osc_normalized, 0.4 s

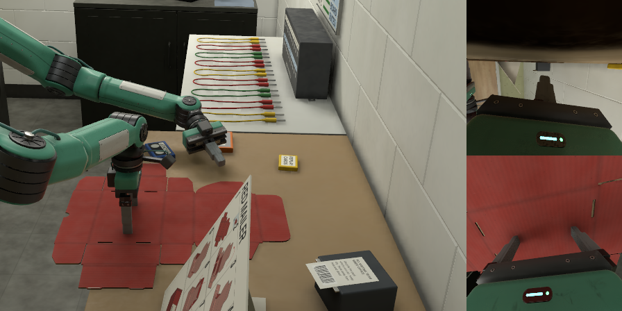R 562 -28 15, 1 0 -100, 1 -100 0, 110. L 766 201 42, 44 -85 -29, 90 41 14, 0. Base. Camera 736 -1268 773, 4 90 -44, 100 -3 4

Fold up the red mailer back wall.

[-0.217, -0.005, 0.001, -0.008, -0.007, -0.035, -1.00, 0.000, 0.000, 0.000, 0.000, 0.000, 0.000, 1.00, 0.000, 0.000, 0.000]
